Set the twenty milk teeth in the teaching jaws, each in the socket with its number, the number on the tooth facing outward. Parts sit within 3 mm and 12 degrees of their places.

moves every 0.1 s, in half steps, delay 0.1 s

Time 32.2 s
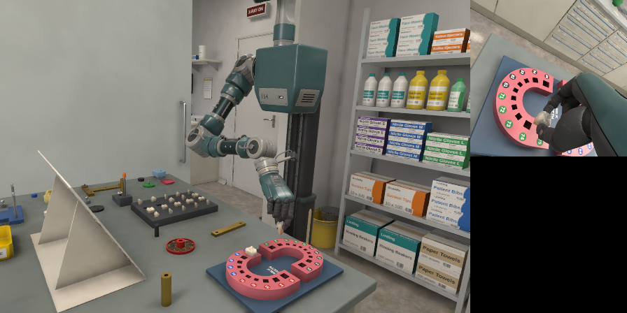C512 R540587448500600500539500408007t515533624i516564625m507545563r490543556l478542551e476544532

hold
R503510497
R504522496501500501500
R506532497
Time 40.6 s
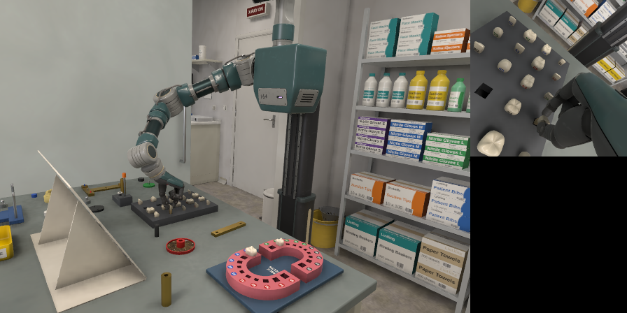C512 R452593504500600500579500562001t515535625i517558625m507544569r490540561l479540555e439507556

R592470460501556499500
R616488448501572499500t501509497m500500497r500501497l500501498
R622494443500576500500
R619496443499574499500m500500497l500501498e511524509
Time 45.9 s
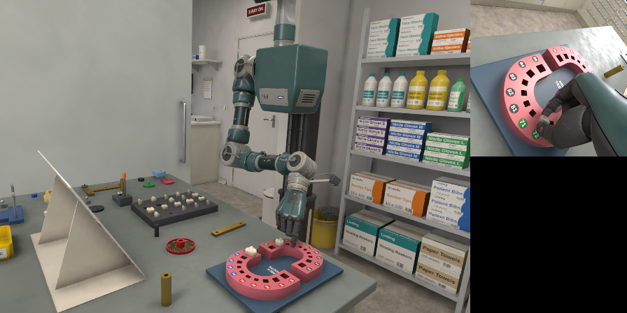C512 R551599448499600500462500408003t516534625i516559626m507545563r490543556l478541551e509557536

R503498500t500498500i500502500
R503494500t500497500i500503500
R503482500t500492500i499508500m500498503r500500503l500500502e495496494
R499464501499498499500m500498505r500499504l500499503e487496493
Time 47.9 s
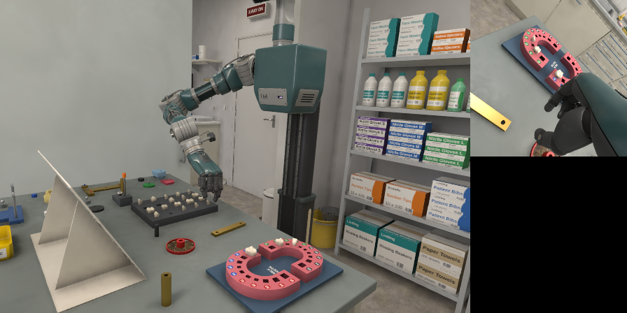C512 R482579477500600500582500442015t515526624i516569626m506544575r490540566l478539559e442513566

R415508550500454500500
R409510555500452500500
R403512564501448501500
R397514569500444503500e492480500
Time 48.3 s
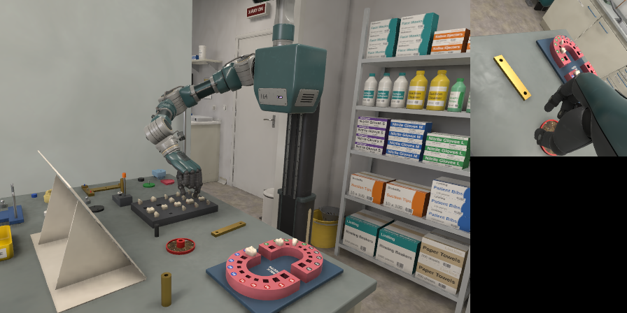C512 R463581489501600500596499473015t515526624i516569626m506544575r490540566l478539559e441510570

R395518572500440503500e490480493
R392520575500438503500e492484488
R393524579501438501500e493490484
R396524582501438501500e495490483
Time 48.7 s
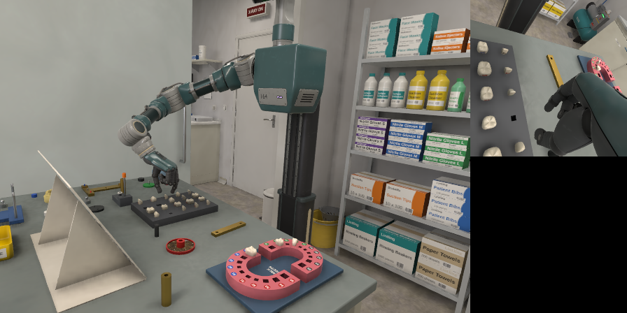C512 R443584503501600499599499510015t515526624i516569626m506544575r490540566l478539559e440506568

R401528582503438503500e496494479
R408530578501440504500e496496479
R429530564501446504500
R450526547501456504500
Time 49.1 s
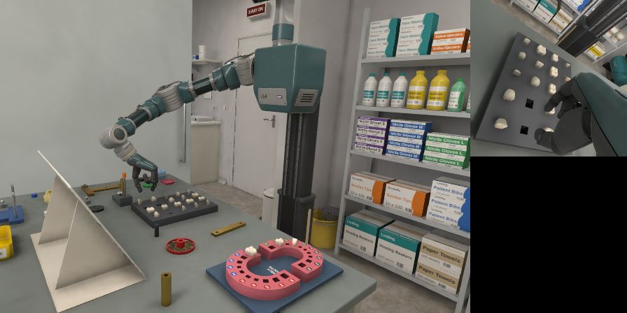C512 R422590519501600499587499550015t515526624i516569626m506544575r490540566l478539559e439505565

R475526523503474503500
R493526507
R501518499
R504506499
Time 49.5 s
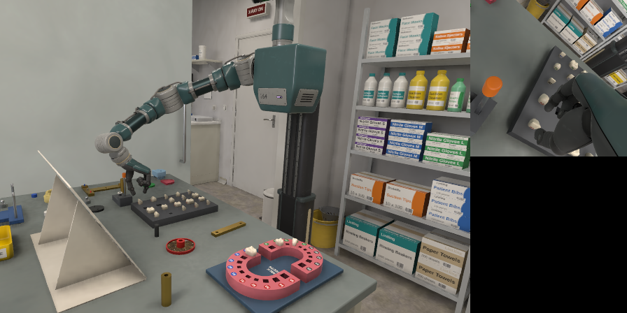C512 R417595524501600500578499563015t515526624i516569626m506544575r490540566l478539559e439507563

hold
hold
hold
hold
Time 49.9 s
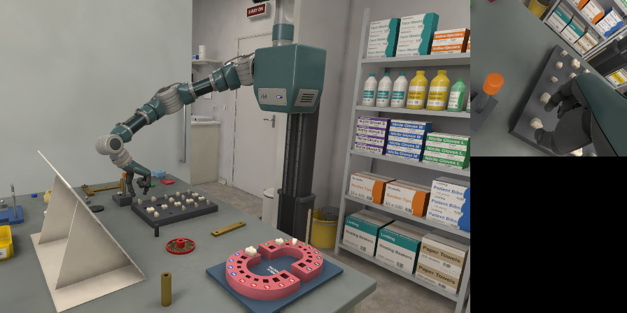C512 R417595524500600500578499563015t515526624i516569626m506544575r490540566l478539559e439507563

R504498499
R506498497
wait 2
R503498500
hold
R503506500
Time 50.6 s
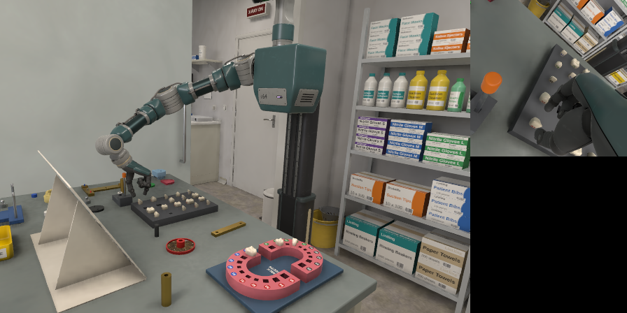C512 R418595524500600500578499563015t515526624i516569626m506544575r490540566l478539559e439507563

R506518500
R507530499
R506532500
R503526500
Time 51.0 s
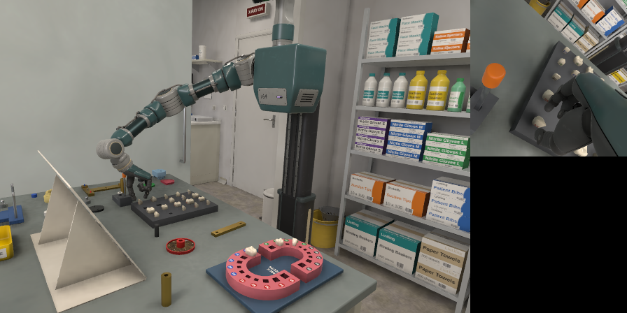C512 R418601524501600501578499563015t515526624i516569626m506544575r490540566l478539559e441510561

R504516502
R504508502
hold
hold
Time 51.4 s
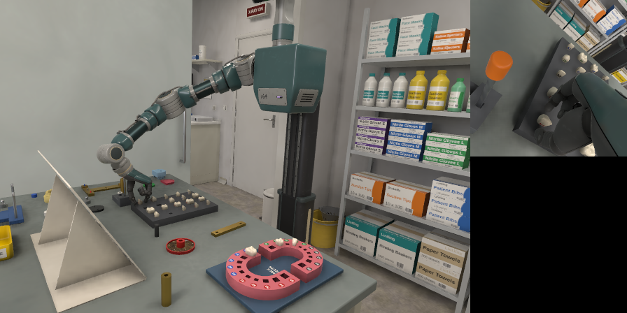C512 R418603524500600501578499563015t515526624i516569626m506544575r490540566l478539559e441512560

Rt500503500i499497500
Rt500505500i500495500
R503502497t500505500i500494500
Rt500505500i500493500
Rt500504500i500492500
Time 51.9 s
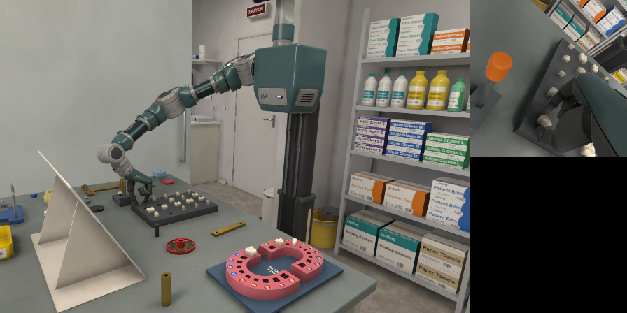C512 R418603524501600501578499563009t515531624i515566626m506544575r490540566l478539559e441512559

Rt500504500i501492499
Rt500504500i501491499
Rt500505500i501491499
Rt500502499i501495498
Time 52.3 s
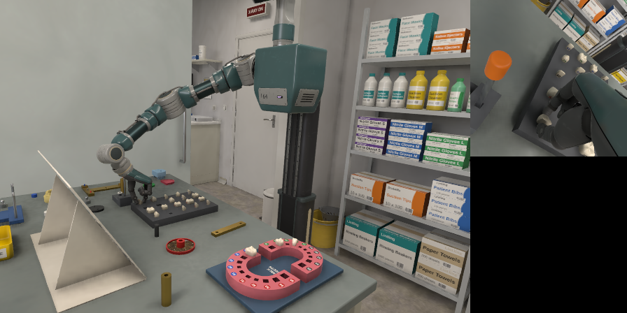C512 R418603524501600501578499563003t515534625i515560627m506544575r490540566l478539559e441512559

Rt501506498i502491497m500500498r500501499l501500499
R501500499t501509497i502489496m501500497r500500497l501500497
R503488500i501491497
R503470500i501490497m500500497r500500497
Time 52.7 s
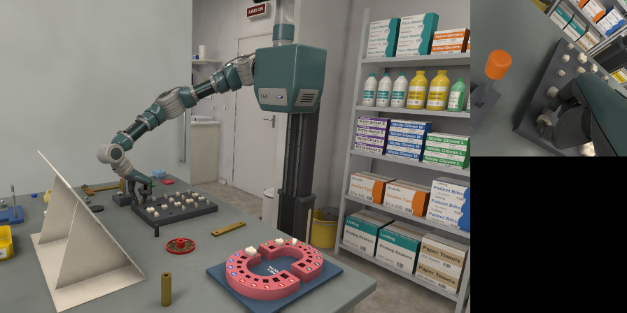C512 R418603524501600501578499563002t515534625i516559626m506544573r490540564l479539557e441511560

R503446500m500500497r500500497l501500498
R509430495499504501500m500500497l501501498e485464525
R529428464500520500500m500500497r500500497l500501498e488470511
R550436428500538500500m500500497r500500497l500500498e493484493
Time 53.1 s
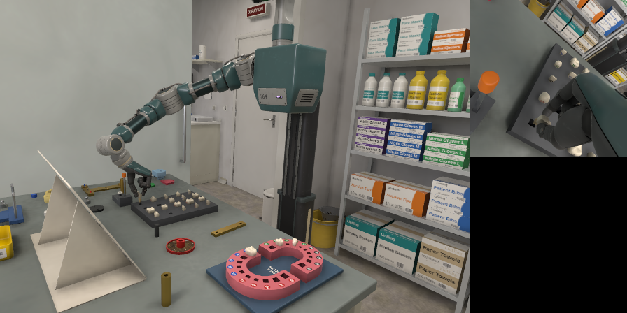C512 R420590521500600500581500558002t515534625i516558626m507544569r490540561l479540555e439505565

R568448403500550500500e498498483
R574456400500552500500m500500497r500501497l500501498e501506480
R568466417499542499500e501504483
R554472438499530499500
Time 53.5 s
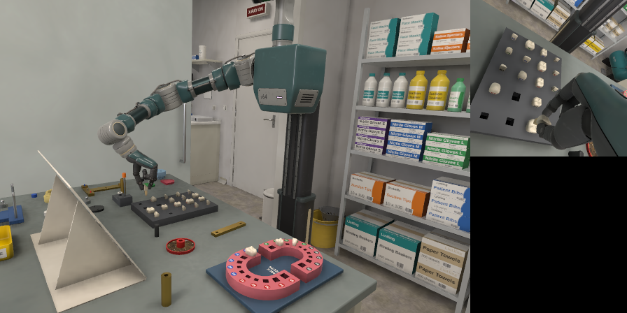C512 R432581503499600500595500531002t515534625i516558626m507544566r490540558l479541552e438505561

R537480460500516500500i501491497m500500497r500501499l500501499
R523486475500508500500
R512494486
Rm500501499r499501499
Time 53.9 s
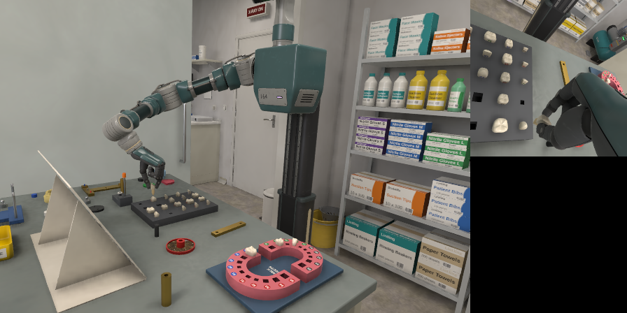C512 R439578496500600500598500520002t515534625i516558626m507544563r490541557l478542551e438505559

hold
hold
B500500501
B500503508
B501509521
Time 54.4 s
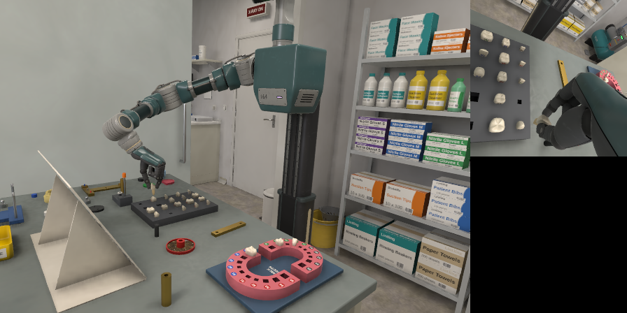C512 R439578495500600500598500521003t515534625i516558626m507545562r490542556l478542551e438505558

B502516536
B502523550
B502528562
B502531570
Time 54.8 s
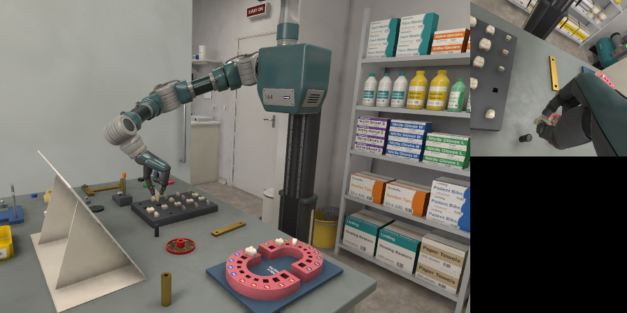C512 R450578472500600500594500534003t515534625i516558626m507545562r490542556l478542551e441505535

B503533574
B502533576
B502533574
B501530570
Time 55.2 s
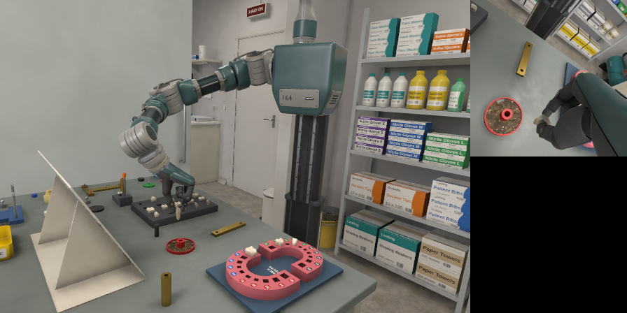C512 R475578439500600500584500554003t515534625i516558626m507545562r490542556l478542551e452505500

B502527561
B502522551
B502516537
B501509522
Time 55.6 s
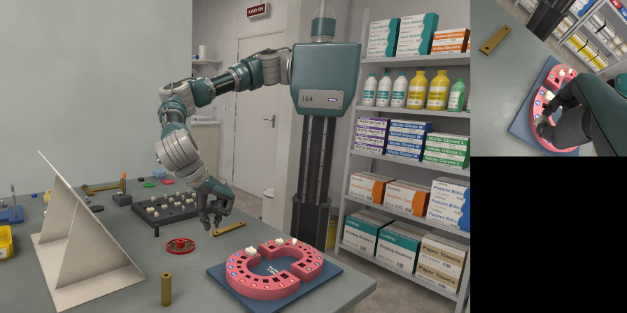C512 R496578420500600500575500566003t515534625i516558626m507545562r490542556l478542551e464505476

hold
hold
hold
hold
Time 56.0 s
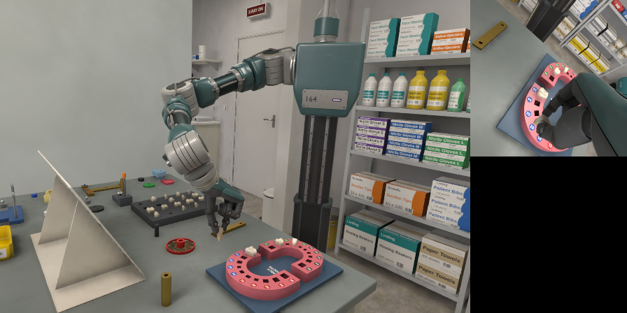C512 R497578420500600500574500567003t515534625i516558626m507545562r490542556l478542551e465505475

hold
hold
hold
hold
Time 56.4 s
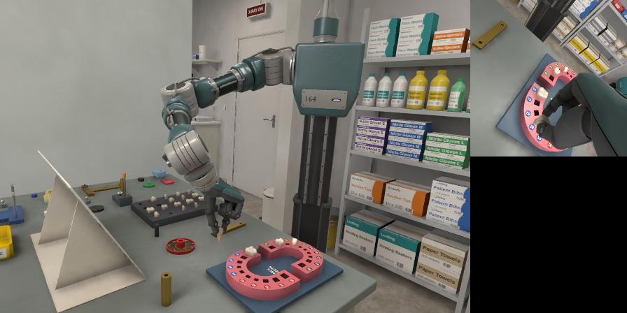C512 R498578419500600500574500567003t515534625i516558626m507545562r490542556l478542551e466505474

hold
hold
R513502496t502510497i501492498r500501500
R527508488500498500500
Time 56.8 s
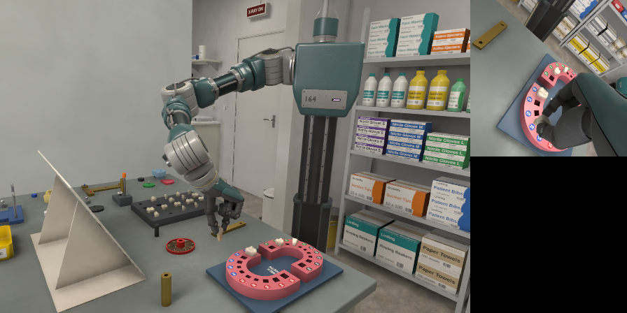C512 R499578418500600500574500567003t515534624i516559626m507545562r490542556l478542551e466505474

R557514471500492500500
R582520456500484500500
R588524453500482500500
R570526464499484501500
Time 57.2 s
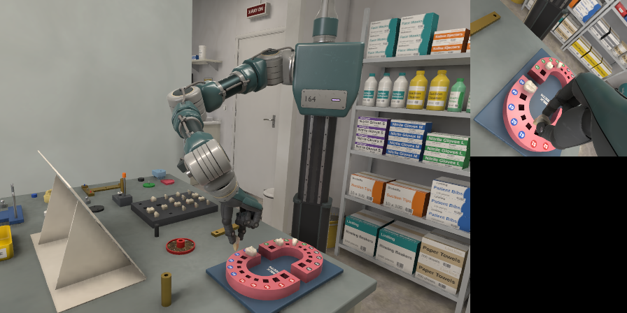C512 R513582410500600500568500573002t516535624i516559626m507545562r490543556l478542551e476509463

R539526483499490501500
R514524498e519506485
R501516504
hold
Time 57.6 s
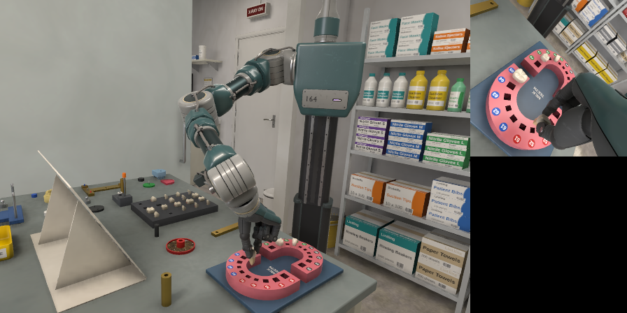C512 R517587408500600500565501576002t516535624i516559626m507545562r490543556l478542551e481511459

hold
hold
R500510500501500501500
R497520500
